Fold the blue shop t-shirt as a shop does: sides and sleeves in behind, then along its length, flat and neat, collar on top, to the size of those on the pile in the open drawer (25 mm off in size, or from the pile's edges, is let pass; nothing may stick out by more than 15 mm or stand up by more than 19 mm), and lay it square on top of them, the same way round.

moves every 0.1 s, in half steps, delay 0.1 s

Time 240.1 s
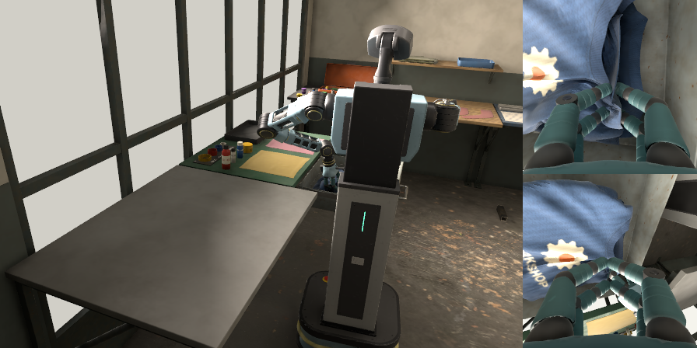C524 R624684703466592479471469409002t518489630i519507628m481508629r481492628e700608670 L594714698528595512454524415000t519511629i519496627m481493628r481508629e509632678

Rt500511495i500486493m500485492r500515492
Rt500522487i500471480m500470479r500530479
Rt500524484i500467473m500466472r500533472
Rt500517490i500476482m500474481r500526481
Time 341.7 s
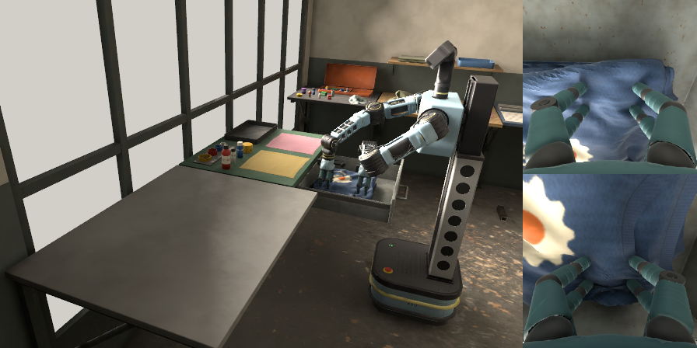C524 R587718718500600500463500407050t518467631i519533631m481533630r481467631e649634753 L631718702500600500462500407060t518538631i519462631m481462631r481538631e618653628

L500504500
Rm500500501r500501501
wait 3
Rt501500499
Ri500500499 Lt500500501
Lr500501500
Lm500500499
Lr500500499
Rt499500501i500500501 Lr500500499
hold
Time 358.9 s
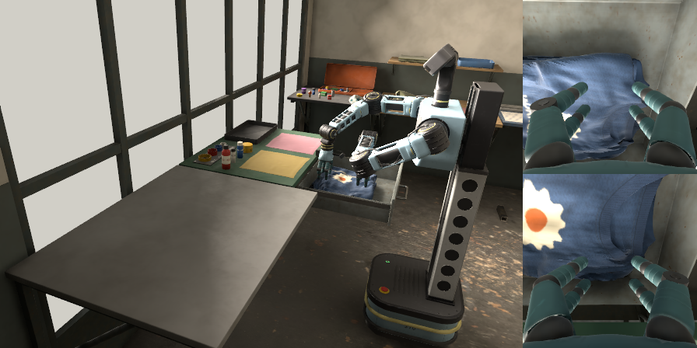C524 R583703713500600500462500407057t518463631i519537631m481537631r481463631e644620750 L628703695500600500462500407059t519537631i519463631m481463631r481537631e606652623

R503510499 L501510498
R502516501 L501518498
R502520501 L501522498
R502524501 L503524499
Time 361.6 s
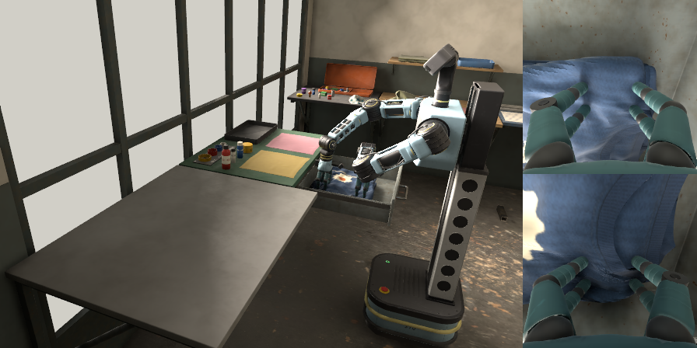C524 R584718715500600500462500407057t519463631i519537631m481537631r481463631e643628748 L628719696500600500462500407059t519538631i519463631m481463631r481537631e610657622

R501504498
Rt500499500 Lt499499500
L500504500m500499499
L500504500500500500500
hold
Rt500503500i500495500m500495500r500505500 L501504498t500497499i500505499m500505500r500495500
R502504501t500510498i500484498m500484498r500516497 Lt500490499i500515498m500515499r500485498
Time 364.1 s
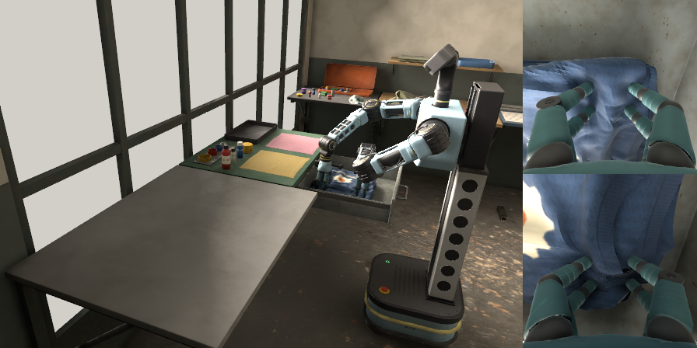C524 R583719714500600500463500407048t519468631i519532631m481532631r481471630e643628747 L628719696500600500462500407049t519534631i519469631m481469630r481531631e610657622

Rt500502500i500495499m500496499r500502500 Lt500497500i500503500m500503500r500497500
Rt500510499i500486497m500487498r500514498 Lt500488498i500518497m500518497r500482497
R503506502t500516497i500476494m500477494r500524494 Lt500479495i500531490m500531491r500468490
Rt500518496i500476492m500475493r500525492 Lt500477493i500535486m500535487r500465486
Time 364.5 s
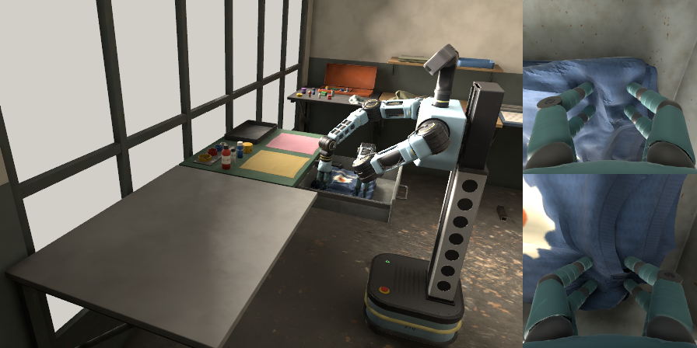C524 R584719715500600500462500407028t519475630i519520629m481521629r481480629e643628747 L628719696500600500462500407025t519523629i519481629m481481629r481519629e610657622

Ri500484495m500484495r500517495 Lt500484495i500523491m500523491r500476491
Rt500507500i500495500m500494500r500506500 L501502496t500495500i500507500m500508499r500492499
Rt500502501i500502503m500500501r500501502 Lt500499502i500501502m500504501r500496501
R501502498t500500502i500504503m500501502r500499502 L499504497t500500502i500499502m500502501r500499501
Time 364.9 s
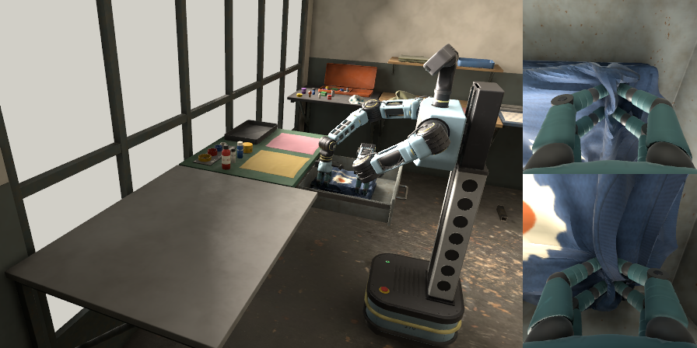C524 R584719715500600500463500407008t519485629i519509627m481512628r481491627e643628747 L628719696500600500462500407005t519514628i519493626m481490628r481509627e610657622

R501504498m500501502r500499502 Lt500500501i500498502m500501501r500500501
R501506498t500499501i500503502m500502502r500498502 Lt500501501i500497502m500499501r500501502
Ri500503502 L501506498i500497502r500502502
Rm500502501r500498502 Lt500501501i500497502m500498501r500503502
Rt500499501i500502501r500497502 Lt500502501i500496502m500497502r500504502
Rt500496501i500505501m500505501r500492502 Lt500505501i500492502m500493502r500508502
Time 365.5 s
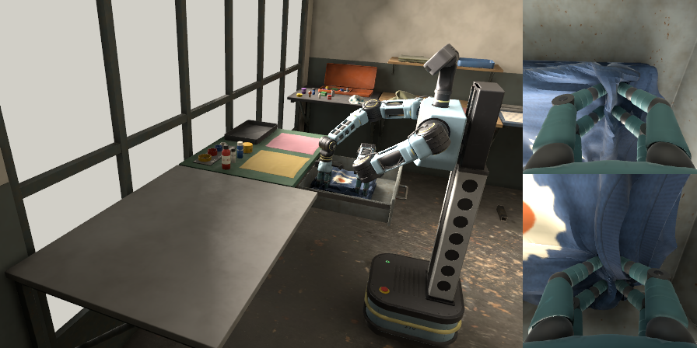C524 R584719715500600500463500407014t519484630i519514630m481515630r481490629e643629747 L628719696500600500462500407009t519516630i519490629m481489629r481510629e610657622

Rt500493501i500509501m500508501r500488502 Lt500508501i500487502m500488502r500512502
R500504500t500492501i500509501m500508501r500487502 L501504498t500508501i500486502m500487502r500513502
Rt500492501m500507500r500487501 Lt500507501i500486502m500487502r500513502
Rt500493501m500506500r500487501 Lt500505501i500487502m500488502r500512502
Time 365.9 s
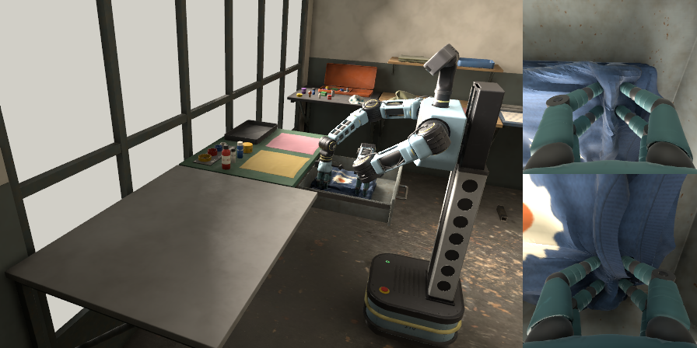C524 R583719714500600500463500407028t519479630i519523631m481523631r481482630e643629747 L628719696500600500462500407026t519523631i519481630m481481630r481520630e610657622

Rt500493501i500502500m500505500r500488501 L500506500t499504501i500489502m500489502r500510502
R503506502m500502501r500489502 Li500490502m500489502
Rt500501500i500495498m500496499r500501500 Lt500497499i500502500m500501500r500497499
Rt500509498i500484495m500484496r500514497 L500504500t500490497i500513497m500513497r500485496
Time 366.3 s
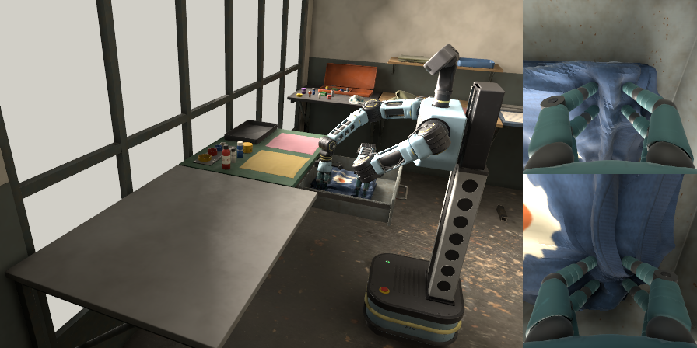C524 R583719714500600500463500407031t519476630i519523631m481526631r481477630e643629747 L628719695500600500462500407031t518524631i519477630m481477630r481525631e610657622

Rt500517495i500473489m500473490r500525491 Lt500484494i500523492m500523492r500475491
R502504501t500518493i500473487m500472487r500527488 Lt500484494i500524490m500524490r500475490
Rt500516494i500479490m500478490r500522490 L501504498t500486495i500521490m500522490r500479490
Rt500509498i500490496m500487495r500513495 L501504498t500493499i500511496m500514495r500487495
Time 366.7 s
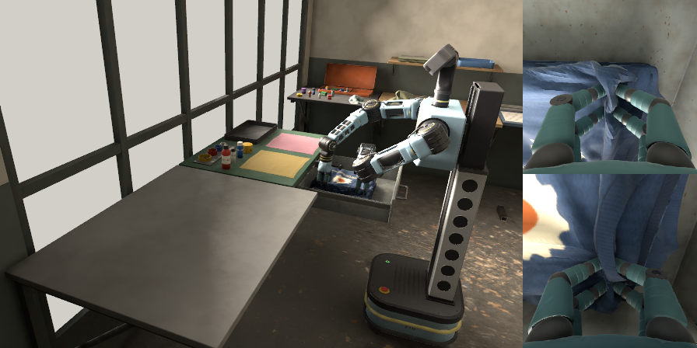C524 R584719715500600500462500407002t519487627i519506625m481510626r481491626e643629747 L628719696500600500462500407004t518511627i519492626m481490627r481510627e610657622

R501504498t500505500i500495500m500493499r500507499 Lt500497500i500506499m500508498r500493498
Rt500502501i500499501m500497500r500504500 Lt500499501i500503500m500504499r500496500
Rt500501501i500500502m500499501r500502501 L501506498t500500501i500501501m500502500r500498501
Ri500501501m500500501r500500501 Lt500501501i500499501m500500501r500500501
Rt500500501i500501501r500499501 Li500499501r500500501
Rt500499501i500504501m500502501r500497501 Lt500501501i500498501m500500501r500501501
Ri500501501m500500501r500498501 L499504497t500496499i500504499m500506498r500495499
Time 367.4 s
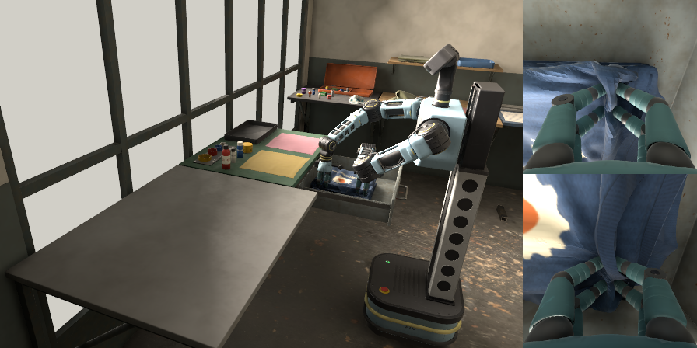C524 R584719715500600500463500407006t519487630i519509629m481512629r481490629e643629747 L628719696500600500462500407007t518513629i519490628m481489629r481511628e610657622

R501506498t500503499i500494498m500493498r500505499 Lt500490496i500513494m500515493r500486494
Rt500508497i500486494m500486494r500512495 L499506497t500487494i500518491m500520490r500480491
Ri500487494m500486494r500512495 L501506498t500488495i500517492m500519491r500482492
R501504498t500515493i500479488m500477487r500522488 Lt500482491i500526484m500528483r500473484
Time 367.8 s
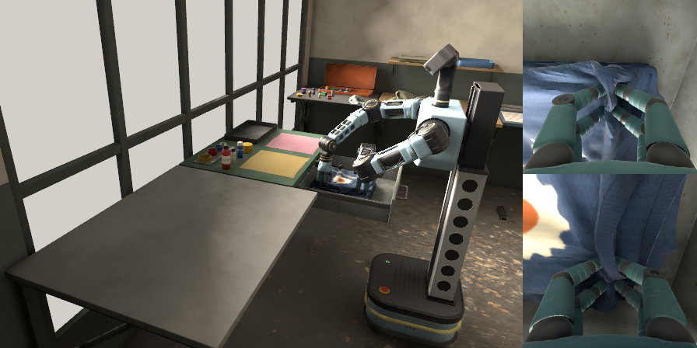C524 R584719715500600500463500407003t519488629i519507629m481511629r481491628e643629747 L628719696500600500462500407003t518511629i519492628m481490629r481509628e610657622

Rt499523487i500468476m500466476r500533477 Lt500477487i500532477m500534476r500467477
Rt499524486i500467474m500465474r500534475 Li500533476m500535475r500467476
L501504498r500467476
hold
Lt500477487
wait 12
R501498498 L500498500
R503488499 L502488501
R502478501m500465474 L502478501
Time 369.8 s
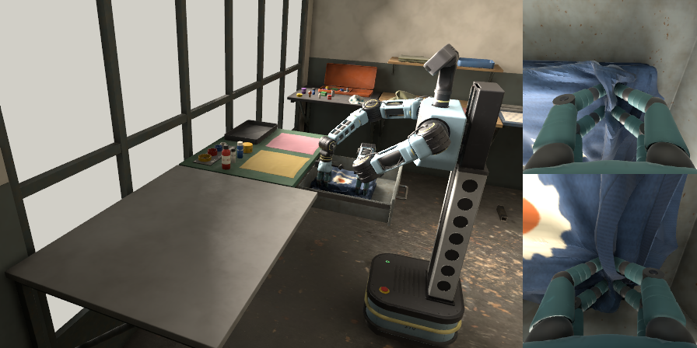C524 R584719715500600500463500407001t519489629i519506628m481510629r481493628e643628748 L628719696500600500462500407002t518510628i519492628m481491629r481509628e610657622

R503470502 L502470504
R504462505 L504462505
R506458506 L506458509
R506454509 L508456510
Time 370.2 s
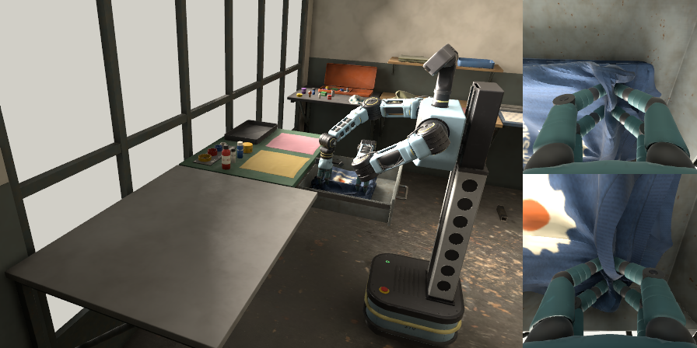C524 R584714716500600500462500407001t519489629i519506628m481510629r481493628e644625750 L628714697500600500462500407002t518510628i519492628m481491629r481509628e609656623

R505454511 L507454512
R507454514 L507454514
R507454514 L507454514
R509456516 L509456516
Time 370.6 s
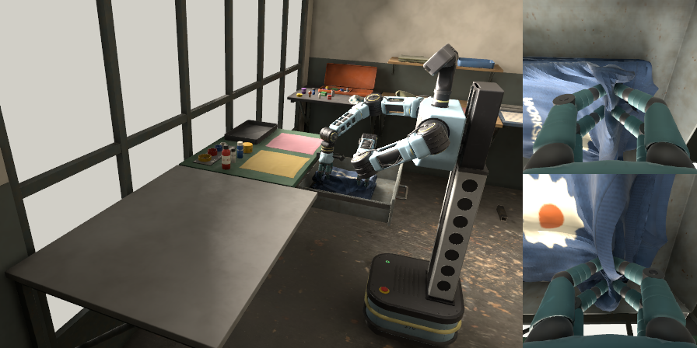C524 R585707718500600500462500407001t519489629i519506628m481510629r481493628e646621753 L629706699500600500462500407002t518510628i519492628m481491629r481509628e609653626

R509458516 L509458516
R509462516 L509462518
R509464516 L508466517
R509468516 L509470516
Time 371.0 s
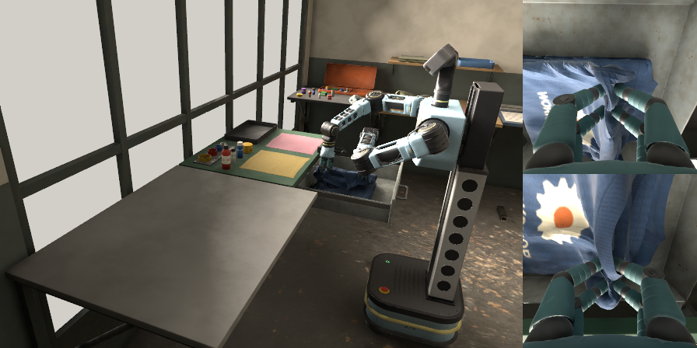C524 R586700721500600500462500407001t519489629i519506628m481510629r481493628e649618756 L630700702500600500462500407002t518510628i519492628m481491629r481509628e609651629

R507474514 L508476513
L504484508
R502490504
hold
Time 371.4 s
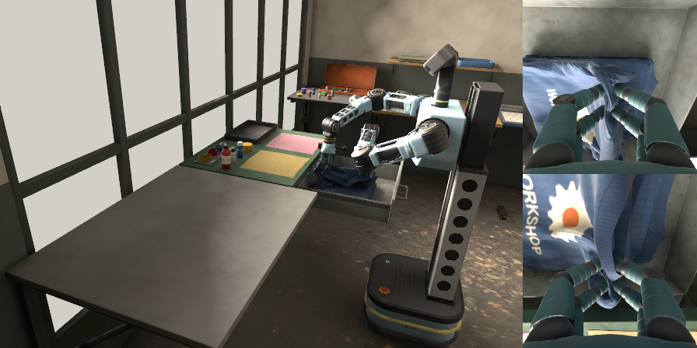C524 R587697723500600500462499407001t519489629i519506628m481510629r481493628e650617758 L631697704500600500462500407002t518510628i519492628m481491629r481509628e609650631

hold
L501498498
hold
R501498498
R501490498 L501490498504500498500
R501480498503500499500 L502480497507500497500
R502470497 L502470497509500497500
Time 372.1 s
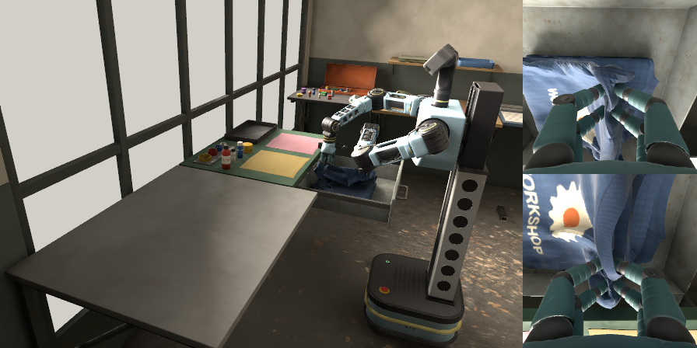C524 R587697723500600500462500407001t519489629i519506628m481510629r481493628e650616758 L631696704500600501462501407002t518510628i519492628m481491629r481509628e609650631

R502464497 L501464496512500496500
R502458497503500499500 L501460496513500495500
R502456497 L501456496513500495500
R502450497504500498500 L502450494513500495500
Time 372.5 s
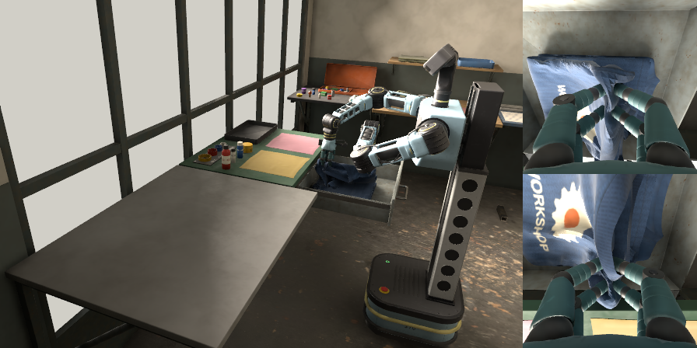C524 R587691723500600501462501407001t519489629i519506628m481510629r481493628e651613758 L631691704503600507462507408002t518510628i519492628m481491629r481508628e607649628

R502446497 L502446494514500493500
R502442497 L502442494516500494500
R502438497504500498500 L502438494517500492500m500535474r500467476
R502434497 L502436494519500493500
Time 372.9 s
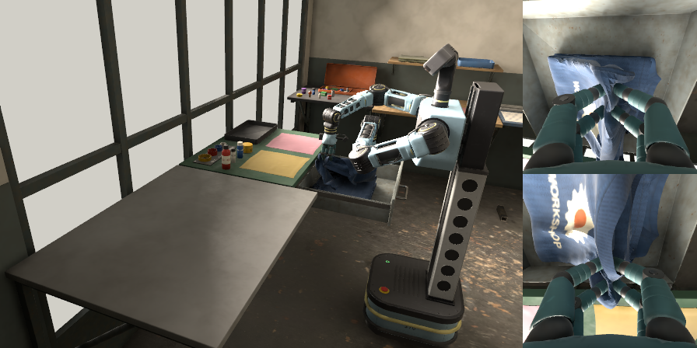C524 R587683722501600502462502407001t519489629i519506628m481510629r481493628e651609758 L632683703506599515463516409002t518510628i519492628m481491629r481508628e605648625

R502430497 L500432493519500493500
R502428497503500499500 L500430493520500492500
R502426497 L500426493520500492500
R503424495504500498500e501462491 L500426493520500492500i500534475
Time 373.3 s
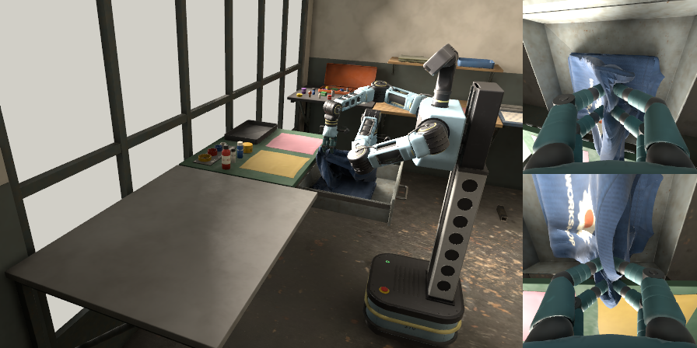C524 R587672722501600504462504407001t519489629i519506628m481510629r481493628e652605758 L632672703510596525464527411002t518510628i519492628m481490629r481508628e603647622

R502420494 L500424490520500492500
R500420493 L500422490520500492500
R500418490503500499500 L499422487520500492500
R499418487503500499500 L497422483520500492500
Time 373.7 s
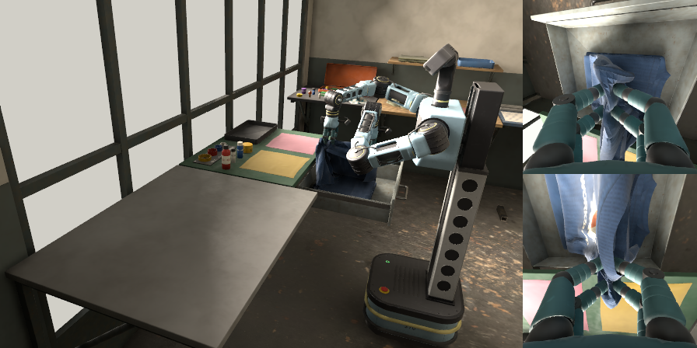C524 R587660722502600505462506408001t519489629i519506628m481510629r481493628e652599757 L631660702514592535465538414002t518510628i519492628m481490629r481508628e601646620

R498418484 L496424481520500492500
R498420482504500498500 L495424479518500491500
R496422481 L496426478517500492500
R496424481 L496428478517500492500m500536473
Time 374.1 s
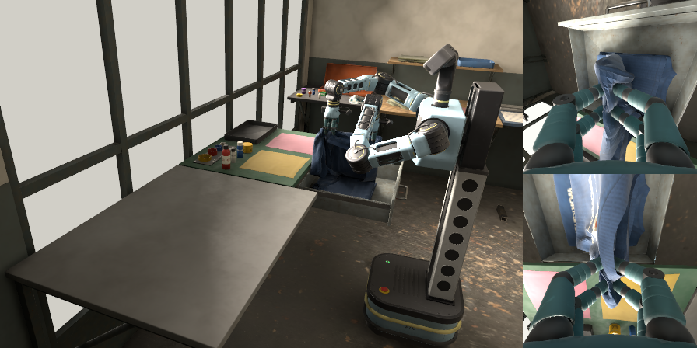C524 R587647720502600507462507408001t519489629i519506628m481510629r481493628e651594754 L631648700518587545467548419002t518509628i519491629m481490629r481507628e600644617

R496426481 L494430477516500494500
R496430481 L494432477516500494500
R496432481 L493436478516500494500
R496438481503500499500 L495442479513500495500
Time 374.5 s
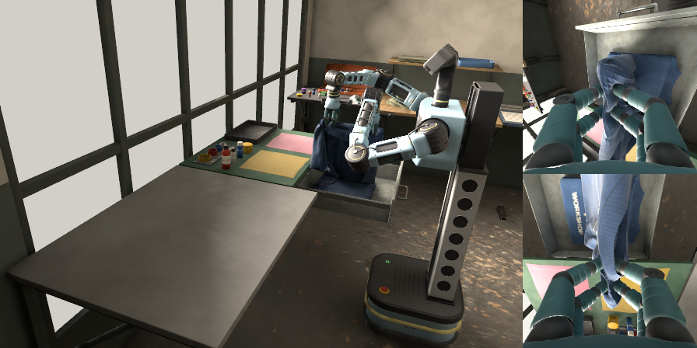C524 R586636717503600507462508408001t519489629i519506628m481510629r481493628e650590750 L630637696521582552469557424002t518509628i519491629m481490629r481507628e598643615

R495442482 L496446481513500495500
R497448483 L498450482511500495500
R497454486 L497458483511500495500e490482483
R500468490 L498470489e488482482
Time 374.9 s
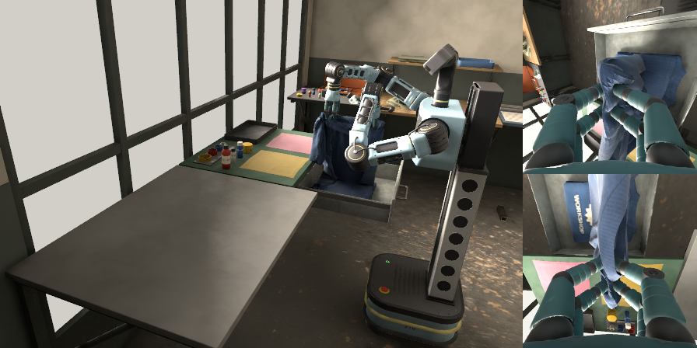C524 R585627714503600508462509408001t519488629i519506628m481510629r481493628e649586746 L629628694524578558471563428002t518509628i519491629m481490629r481507628e597641614

hold
R502492497
hold
hold
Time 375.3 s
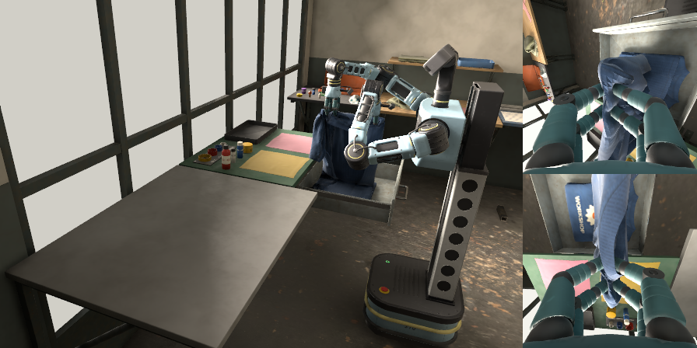C524 R585624713503600508462509408001t519488629i519506628m481510629r481493628e649586745 L628625693525576560471564429002t518509628i519491629m481490629r481507628e596639612

hold
hold
hold
R503498499
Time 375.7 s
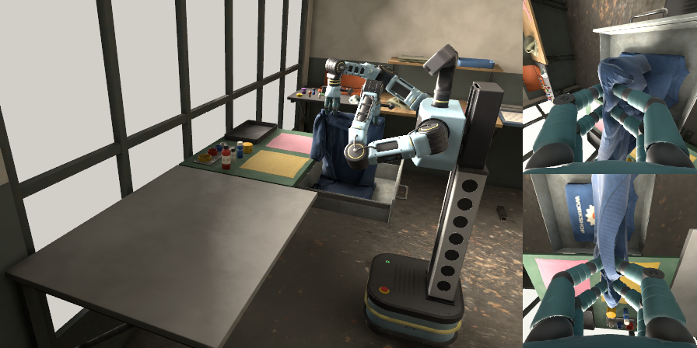C524 R585624713503600508462509408001t519488629i519506628m481510629r481493628e649586745 L628625693525576560471564429002t518509628i519491629m481490629r481507628e596639612

hold
hold
R503496499
R503494499 L501494498
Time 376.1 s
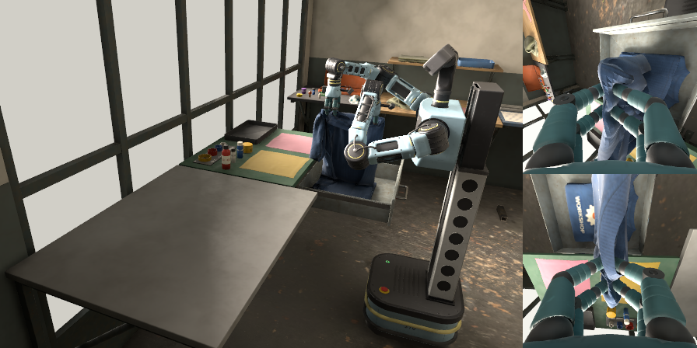C524 R585624713503600508462509408001t519488629i519506628m481510629r481493628e649585745 L628625693525576560471564429002t518509628i519491629m481490629r481507628e596639612

R503488499e498486496 L501488498e501492498
R501480498e498478496 L503480499e501482498
R502470497e498468496 L504472498e501474498
R504462498e497462498 L504464498e501464498
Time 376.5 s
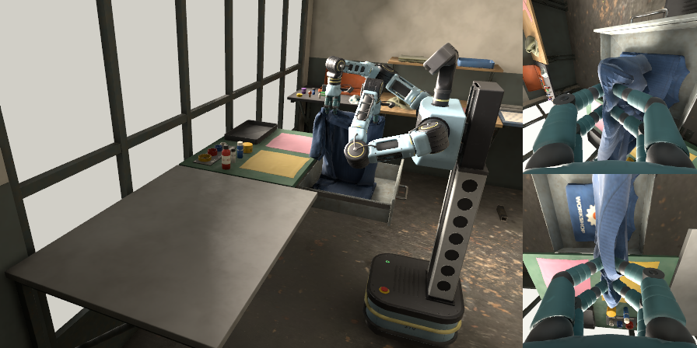C524 R585621713503600508462509408001t519488629i519506628m481510629r481493628e649583744 L628623693525576560471564429002t518509628i519491629m481490629r481507628e596637612

R503454499e497454498 L501454498e501456498
R503444499e497448498 L501444498e500446500
R503436499e496444495 L501436498e499440502
R503432499e497442493 L503430499e498436503
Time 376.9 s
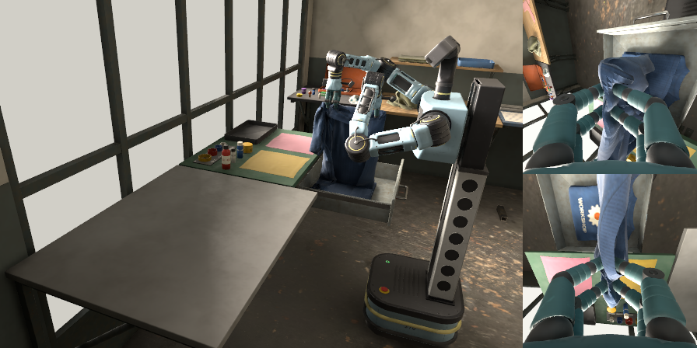C524 R585613713503600508462509408001t519488629i519506628m481510629r481493628e649575744 L628615693525576560471564429002t518509628i519491629m481490629r481507628e596629612

R501436498e497444493 L503434499e499440502
R501440498e496446495 L503440499e500444500
R501444498e497446498 L501444498e501448498
R503440499e497444498 L501442498e501444498
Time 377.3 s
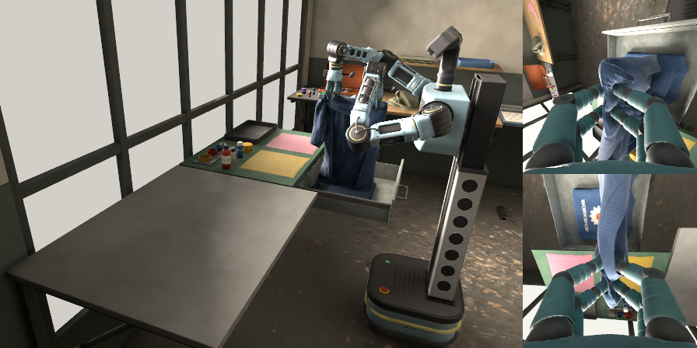C524 R585604713503600508462509408001t519488629i519506628m481510629r481493628e649566744 L628605693525576560471564429002t518509628i519491629m481490629r481507628e596619613

R503440499e497442498 L501440498e501444498
R503438499e498442496 L504438498e500442500
R503444499e497446498 L504444498e501446498
R503444499e497446498 L503444499e501446498
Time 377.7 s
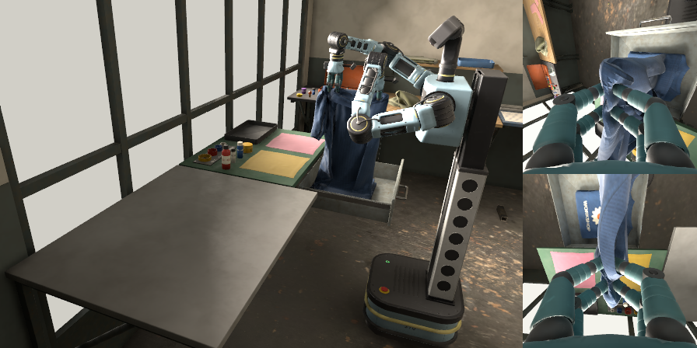C524 R585594713503600508462509408001t519488629i519506628m481510629r481493628e649557744 L628596693525576560471564429002t518509628i519491629m481490629r481507628e596610613

R503442499e497444498 L501442498e501444498
R502440497e497442498 L501442498e499444497
R502438497e498442496 L503440499e501442498
R502440497e498442496 L503442499e501444498
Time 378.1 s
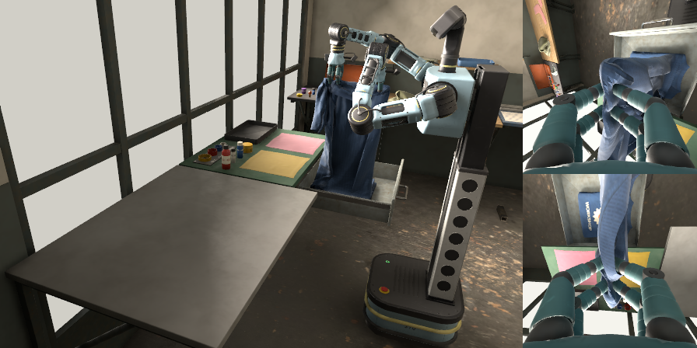C524 R585585713503600508462509408001t519488629i519506628m481510629r481493628e649547744 L628587693525576560471564429002t518509628i519491629m481490629r481507628e596601613

R503442499e497444498 L503442499e501444498
R503440499e497442498 L502440497e501442498
R503438499e497442498 L502438497e500440500
R503438499e498442496 L502438497e499442497
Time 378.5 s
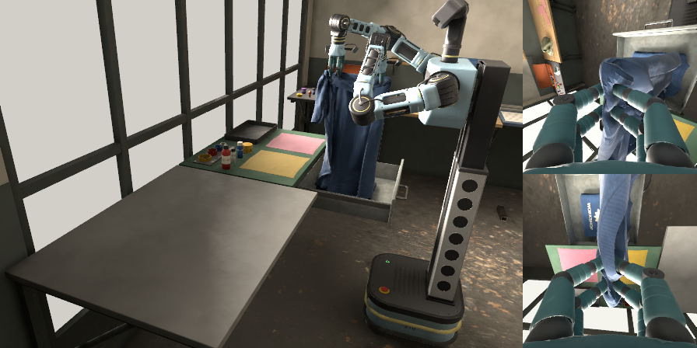C524 R585576713503600508462509408001t519489629i519506628m481510629r481493628e649538744 L628577693525576560471564429002t518509628i519491629m481490629r481507628e596592613

R504440498e498444496 L503442499e500444500
R504444498e498446496 L503444499e500446500
R503448499e497450498 L503448499e501450498
R503446499e497448498 L503446499e501448498
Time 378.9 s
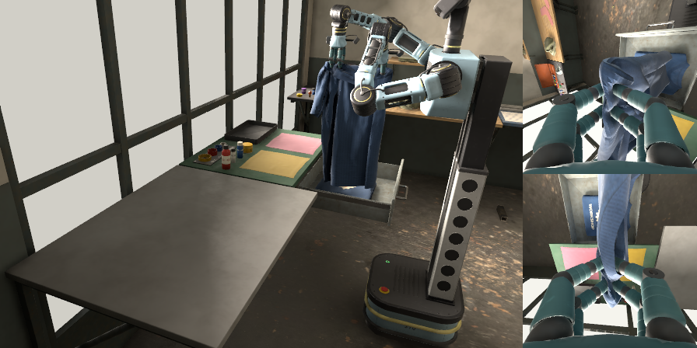C524 R585567713503600508462509408001t519489629i519506628m481510629r481493628e649529744 L628569693525576560471564429002t518509628i519491629m481490629r481507628e596583613

R503446499e497448498 L503446499e501448498
R502446497e497446498 L501446498e501448498
R502442497e496444495 L502442497e501444498
R504442498e497444498 L502442497e499444497
